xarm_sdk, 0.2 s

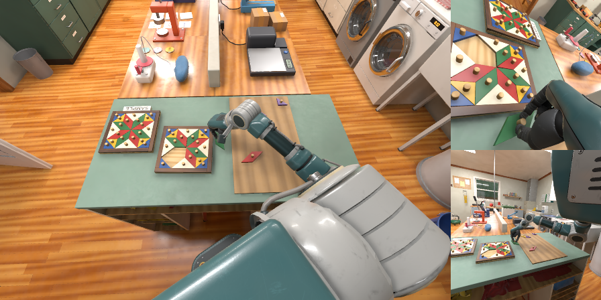R 478 -232 68, -1 -1 -100, 92 38 -1, 2, tips 15 33 124, 16 56 126, 7 44 69, -10 41 61, -22 40 55. Base. Head -32 60. Camera 109 -40 695, 42 -26 -87, -52 -85 0
arm.set_servo_cartesian([477.7, -231.7, 68.4, -179.2, 0.1, 112.4])
arm.set_gripper_position(19)
arm.move_thumb(14.9, 33.2, 123.9)
arm.move_index(16.4, 56.4, 125.9)
arm.move_middle(6.6, 44.2, 68.6)
arm.move_ring(-10.0, 40.8, 61.2)
arm.move_little(-21.8, 40.3, 55.4)
base.move(0.0, 0.0, 0.0)
head.move(-31.6, 60.3)

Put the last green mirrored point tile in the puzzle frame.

arm.set_servo_cartesian([484.1, -197.2, 67.9, -179.5, 0.4, 102.4])
arm.set_gripper_position(0)
arm.move_thumb(16.0, 37.5, 122.7)
arm.move_index(17.0, 52.3, 124.7)
arm.move_middle(6.6, 44.1, 69.2)
arm.move_ring(-10.0, 40.9, 61.0)
arm.move_little(-21.5, 40.3, 55.4)
base.move(0.1, 0.1, 0.0)
